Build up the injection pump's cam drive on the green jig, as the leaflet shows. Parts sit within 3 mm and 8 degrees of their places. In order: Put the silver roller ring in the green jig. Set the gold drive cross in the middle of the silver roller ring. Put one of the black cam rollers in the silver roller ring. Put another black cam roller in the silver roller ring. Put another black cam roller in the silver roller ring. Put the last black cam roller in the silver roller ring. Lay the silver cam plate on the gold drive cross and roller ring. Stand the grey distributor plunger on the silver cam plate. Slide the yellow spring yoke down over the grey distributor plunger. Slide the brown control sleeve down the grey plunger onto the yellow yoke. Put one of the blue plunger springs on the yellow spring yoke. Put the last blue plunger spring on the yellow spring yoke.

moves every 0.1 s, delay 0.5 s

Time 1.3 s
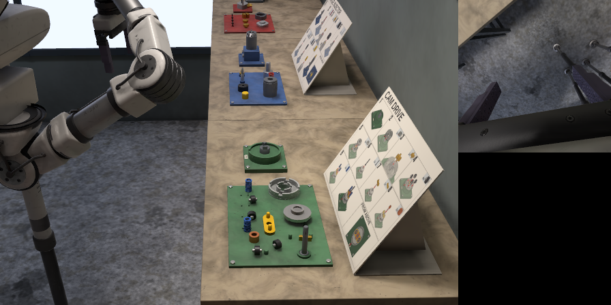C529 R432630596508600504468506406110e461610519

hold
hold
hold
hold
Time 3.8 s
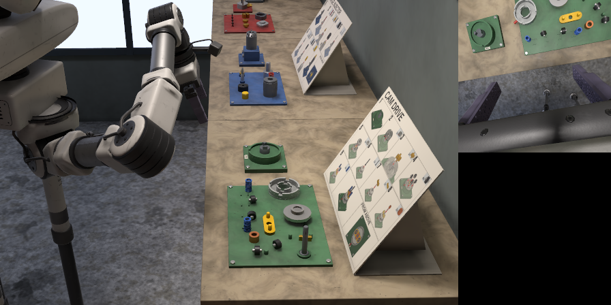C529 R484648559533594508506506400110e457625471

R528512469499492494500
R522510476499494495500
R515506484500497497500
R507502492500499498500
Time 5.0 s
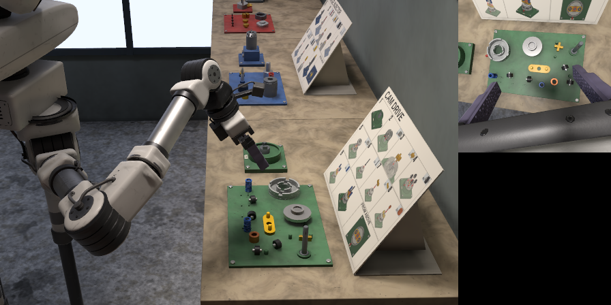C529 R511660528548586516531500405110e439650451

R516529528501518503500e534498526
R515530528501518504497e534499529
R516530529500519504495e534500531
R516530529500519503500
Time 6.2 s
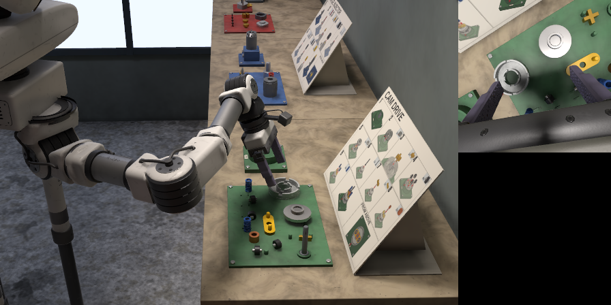C529 R528691557537592489468501405102e472648480

R501502502500501500500
hold
hold
R499506500
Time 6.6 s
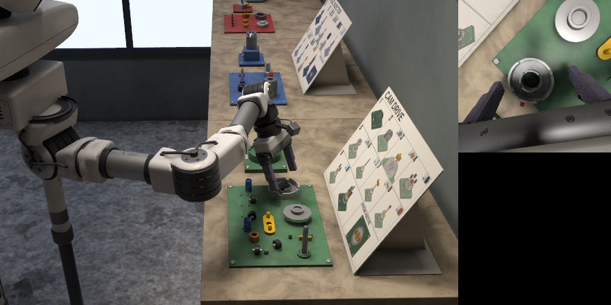C529 R533702567529594482447500415099e481652495

R499513501
R499515501
R500512500
R500507500
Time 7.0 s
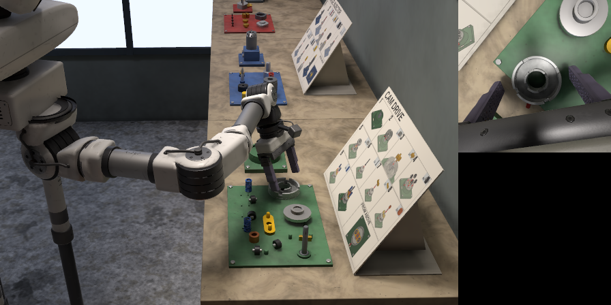C529 R534703569528594480444500417099e482653497

hold
hold
R500500500501500500476
hold
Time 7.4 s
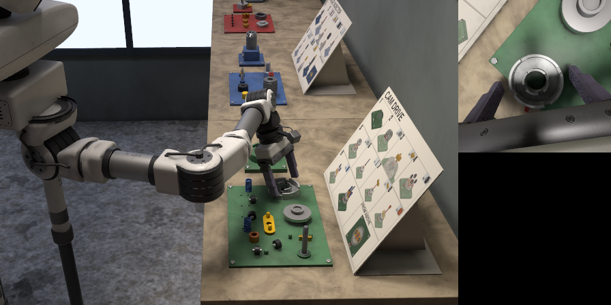C529 R534708569528594481444500417099e482655497

R500500500500500500500
hold
hold
hold
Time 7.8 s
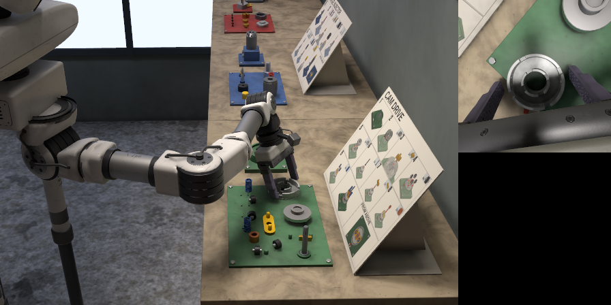C529 R534709569528594481444500417099e482656497

R500498500500500500492
R500490502500499500500
R499481505500496500500
R497480513500491500500
R495484520500485500500
R495488524500482500500
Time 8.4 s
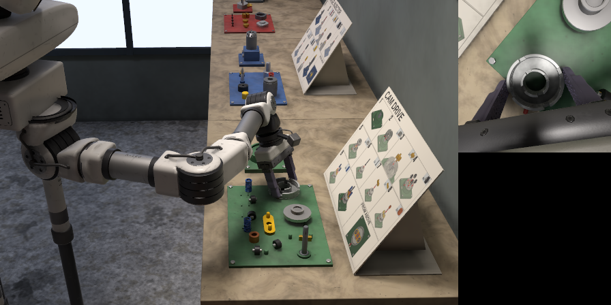C529 R534709569528594481444500417082e482656497

R495489525500482499500
R495489526500482499500
R494489526500482500500
R494489526500481500500
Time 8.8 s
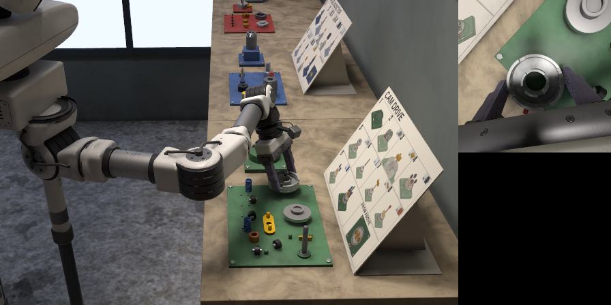C529 R534704571529594483449500414082e482653498

R495490525500481500500
R494490525500482500500e503500510
R494491526500482500500
R494493526501482499500
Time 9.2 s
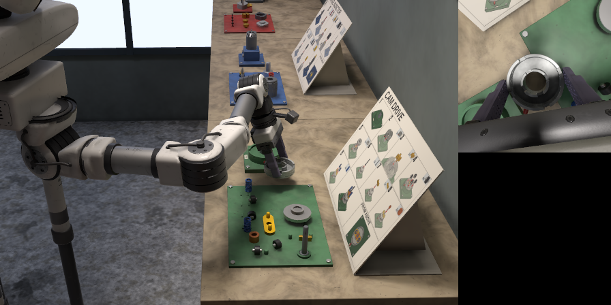C529 R532700582533594491474500404082e483651502

R494494526501482499500
R493496526500482500500
R493497527500482500500
R494498526500482500500
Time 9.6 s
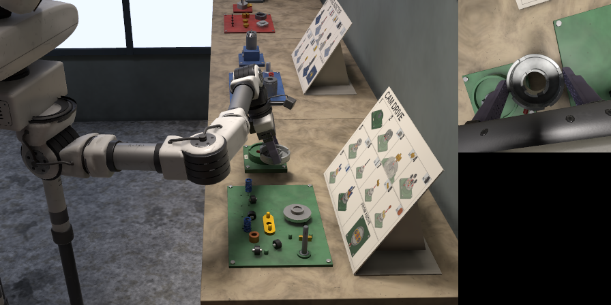C529 R529696593534594500501500400082e485650506

R494500523500484500500
R496505516500489500500
R497509509501494500500
R499507504501497500500
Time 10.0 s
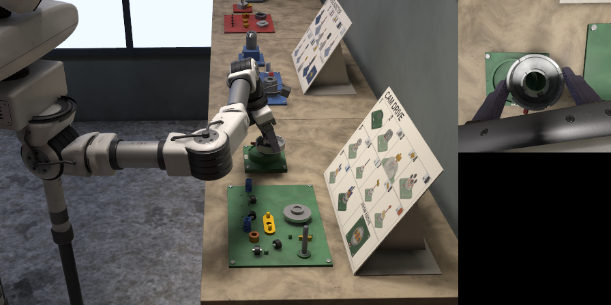C529 R527694604533594509527500404082e486650511

hold
hold
R499499499
hold
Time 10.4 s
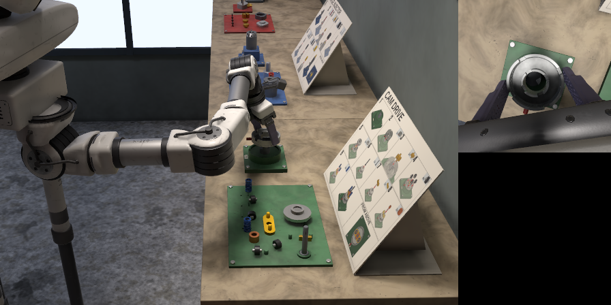C529 R525694614530594516548500412082e487651517

hold
R499500500500501500500
R499503500
R500506500
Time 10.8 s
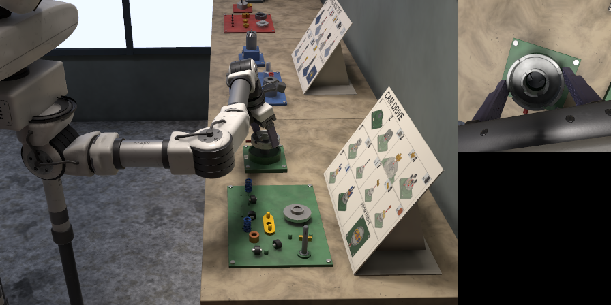C529 R525696615529594518550500414082e487652517

R500507500
R500508500
R499508500
R500507500
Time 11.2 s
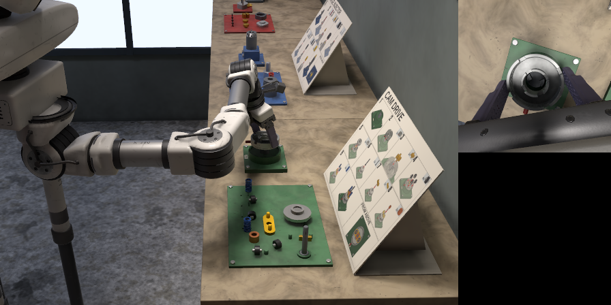C529 R524697615529594517550500413082e487652517

R500506500
R500506500
R499504500
hold
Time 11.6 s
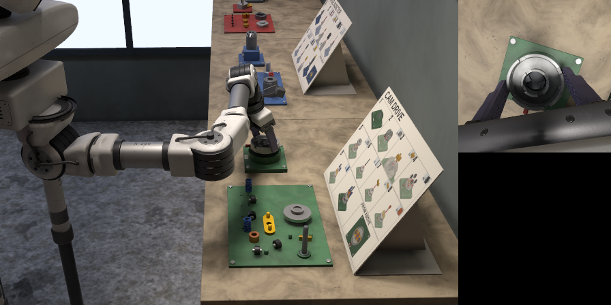C529 R524701615529594517550500413082e487654517

hold
hold
R500500500500500500510
R500500500500500500508
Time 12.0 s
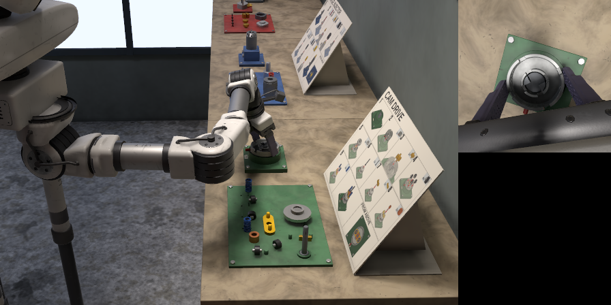C529 R524704615529594517550500413082e487656517

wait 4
R500494500
R500484500
R502479491500502501496
R505481476499505502500
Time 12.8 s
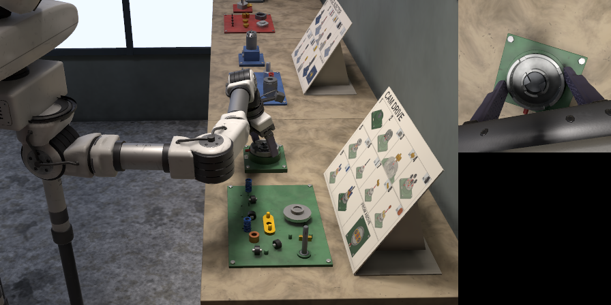C529 R524704615530594517550500413090e487656517

R508488461499507503495
R509496452499509504500
R509502449499510504494e490505464
R509504448499510504500e488507463
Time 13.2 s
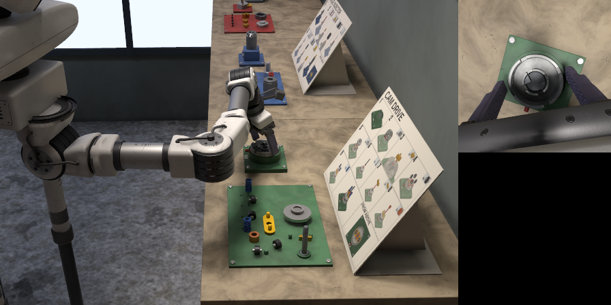C529 R524701615530594517550500413090e487654517

R510504447499510505494
R510504447499510505500
R510504447499510504495
R509504448499510504500
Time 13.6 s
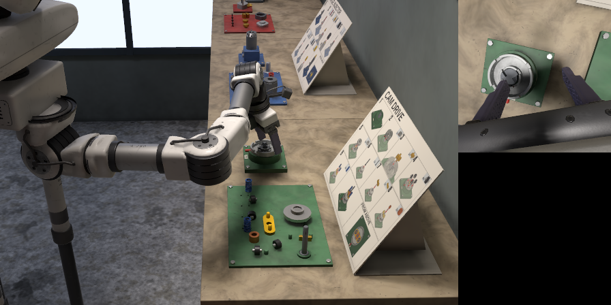C529 R527695600527595514541501409081e485651506

R510504448499511505494
R510504448498511505500
R510503447498510504495
R509503448499510504500e484504478
